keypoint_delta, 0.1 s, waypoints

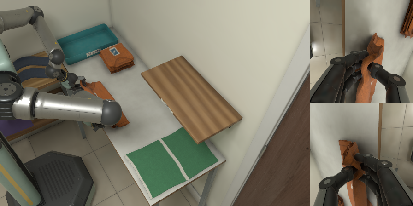R -260 1307 917, 46 84 29, -71 54 -44, 1, tips 0 -15 145, 23 -4 144, 0 4 148, -23 -5 145. L -410 1310 1162, 44 85 29, 72 -53 45, 2, tips 0 17 145, 23 5 144, 0 -3 148, -23 3 145. Base. Camera 2130, 1 78 62, 100 -1 0

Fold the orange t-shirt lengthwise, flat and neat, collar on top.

R501501499496501500502496504t500514494i500497499m500489494r500498498 L500500500497501499504497503t500487495i500502499m500510496r500504498 B501500500
